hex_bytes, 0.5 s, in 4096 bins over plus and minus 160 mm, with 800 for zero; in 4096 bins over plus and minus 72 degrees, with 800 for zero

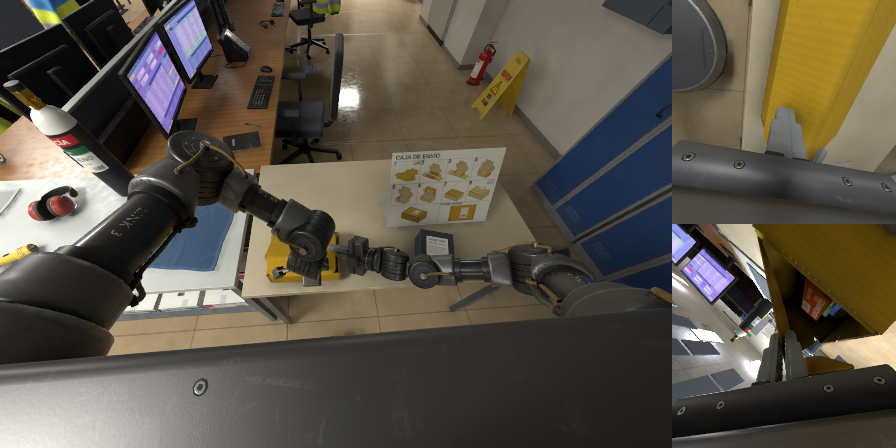R -12 668 331, -85 34 40, 7 82 -57, 6. L -66 668 266, -1 96 29, -4 -29 95, 0. Base. Head -4 57. Camera 812, 0 84 54, 100 0 0

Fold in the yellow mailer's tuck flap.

80B90381B89C7FE71CF3C7FC7DC95C7958027FAF7F800800800800800
